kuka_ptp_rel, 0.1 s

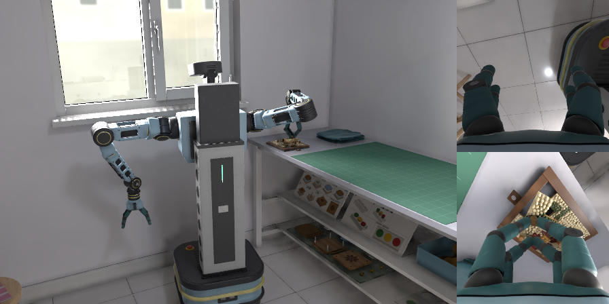R joints 71 141 -62 129 -69 93 116, 183 -498 825, 0 -1 -100, 57 82 0, 7, tips 19 -10 131, 19 13 131, -19 6 130, -19 -6 130. L joints 56 103 -134 127 -156 32 -30, 100 394 458, 0 0 -100, 0 -100 0, 112, tips 19 66 131, 19 -66 131, -19 -66 131, -19 66 131. Torso joints 454. Base. Camera -1837 407 1365, 93 -24 -28, -26 -97 -2

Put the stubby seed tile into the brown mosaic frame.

R: PTP_REL {A1 0.82, A2 0.08, A3 -0.81, A4 0.74, A5 -0.65, A6 0.17, A7 2.97}
R: GRIP(0.0)
